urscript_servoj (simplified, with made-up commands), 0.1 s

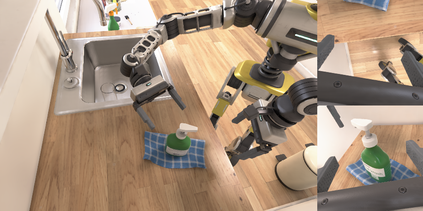R joints 50 60 -48 76 -36 63 -81, 539 -263 1051, 34 91 -24, 94 -35 0, 110. L joints 112 10 -113 87 -68 59 5, 467 -48 1023, 11 -23 -97, -91 -42 0, 110. Torso joints 441. Camera 802 -157 1471, -53 -28 -80, -53 85 5
right: servoj([0.8731, 1.0545, -0.8290, 1.3206, -0.6262, 1.1028, -1.4165])
right: rq_move(0)
left: servoj([1.9495, 0.1700, -1.9650, 1.5123, -1.1864, 1.0317, 0.0853])
left: rq_move(1)
set_torso([0.441])

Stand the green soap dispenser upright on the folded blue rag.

right: servoj([0.9049, 1.0908, -0.8130, 1.3260, -0.6180, 1.1436, -1.3779])
left: servoj([1.9491, 0.1694, -1.9650, 1.5112, -1.1862, 1.0322, 0.0848])
